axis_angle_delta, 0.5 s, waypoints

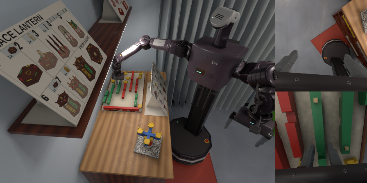R 339 -694 846, 0 0 -100, 64 -77 0, 30. L 458 306 1234, 0 1 -100, 0 -100 -1, 110. Base. Camera 981 235 1806, -50 -52 -69, -70 71 -3

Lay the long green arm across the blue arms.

right position: -0.1 0.0 -1.1; rotation: -0.32 -0.95 0.06 0.3; gripper: 0.0
left position: 0.0 0.0 0.0; rotation: -0.73 -0.68 -0.09 0.1
base: 0.0 0.0 0.0
